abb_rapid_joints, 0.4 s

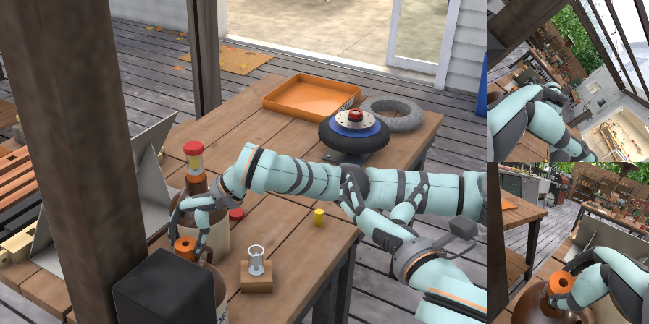R joints 100 37 -33 69 73 -110 112, 766 -133 239, 25 35 -90, 83 -55 1, 35, tips 13 14 104, 18 61 105, 4 61 105. L joints 131 87 -78 125 -10 3 -129, 458 9 468, -30 -94 17, -94 32 9, 81, tips 13 10 103, 18 -89 104, 3 -89 105. Torso joints 103. Base. Camera 640 616 898, 2 -84 -54, -100 0 -2
T_ROB_R: MoveAbsJ [99.8,37.5,-33.2,68.6,73.0,-109.8,112.1], vmax, fine, tool0;
T_ROB_R: g_MoveTo 34.8;
T_ROB_R: Set_thumb [13.3,13.6,104.5];
T_ROB_R: Set_index [18.3,60.8,105.3];
T_ROB_R: Set_middle [3.9,61.1,105.3];
T_ROB_L: MoveAbsJ [131.0,86.5,-77.7,124.6,-9.8,3.4,-128.7], vmax, fine, tool0;
T_ROB_L: g_MoveTo 80.6;
T_ROB_L: Set_thumb [12.7,10.3,103.3];
T_ROB_L: Set_index [17.8,-89.0,104.3];
T_ROB_L: Set_middle [3.4,-89.5,105.3];
Set_torso [103.4];
Set_base [0.0,0.0,0.0];

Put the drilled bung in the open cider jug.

T_ROB_R: MoveAbsJ [98.9,37.5,-33.4,69.0,72.5,-109.3,112.0], vmax, fine, tool0;
T_ROB_R: g_MoveTo 20.0;
T_ROB_R: Set_thumb [14.9,35.1,99.6];
T_ROB_R: Set_index [17.5,47.9,102.3];
T_ROB_R: Set_middle [4.1,53.2,103.2];
T_ROB_L: MoveAbsJ [131.0,86.4,-77.8,124.5,-9.8,3.4,-128.7], vmax, fine, tool0;
Set_base [0.1,-0.1,0.0];
